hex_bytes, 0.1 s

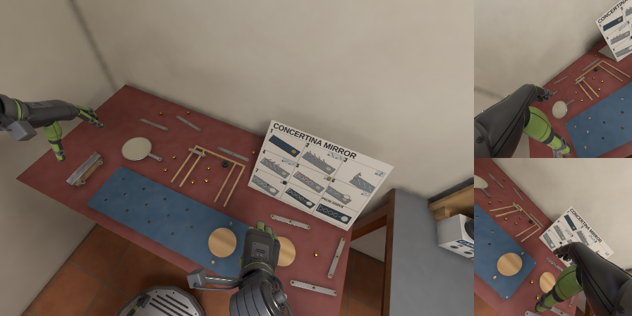R 65 577 99, 2 100 3, 23 -3 97, 96, tips 15 -12 123, 21 106 124, 4 106 125, -13 107 122, -28 104 102. L -363 454 336, 0 100 0, -42 0 -91, 96, tips 15 12 123, 21 -106 124, 4 -106 125, -13 -107 122, -28 -104 102. Base. Camera 838, 5 84 54, 100 -6 0

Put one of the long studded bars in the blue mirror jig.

7FF7EC80A81780D812000800800800800800800800800800800800800800800800800800800800800800000800800800800800800800800800800800800800800800800800800
